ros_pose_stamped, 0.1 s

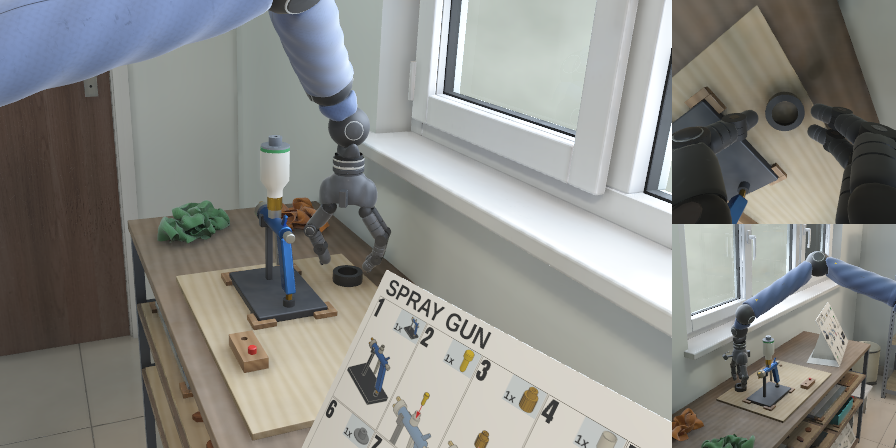R 912 -52 60, 2 -2 -100, 66 -75 3, 67, tips 0 -45 173, 15 44 174, -15 44 174. Camera 152 -1059 603, 55 76 -35, 82 -58 3
pose: {position: {x: 0.9119, y: -0.0519, z: 0.0601}, orientation: {x: 0.935, y: 0.354, z: 0.004, w: 0.013}}
gripper: {position: 0.0666}
thumb: {thumb_x: 0.0000, thumb_y: -0.0453, thumb_z: 0.1731}
index: {index_x: 0.0152, index_y: 0.0438, index_z: 0.1742}
middle: {middle_x: -0.0152, middle_y: 0.0437, middle_z: 0.1743}

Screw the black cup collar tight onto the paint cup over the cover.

pose: {position: {x: 0.9117, y: -0.0535, z: 0.0476}, orientation: {x: 0.935, y: 0.354, z: 0.004, w: 0.013}}
gripper: {position: 0.0668}
thumb: {thumb_x: 0.0000, thumb_y: -0.0453, thumb_z: 0.1732}
index: {index_x: 0.0152, index_y: 0.0438, index_z: 0.1743}
middle: {middle_x: -0.0152, middle_y: 0.0434, middle_z: 0.1743}
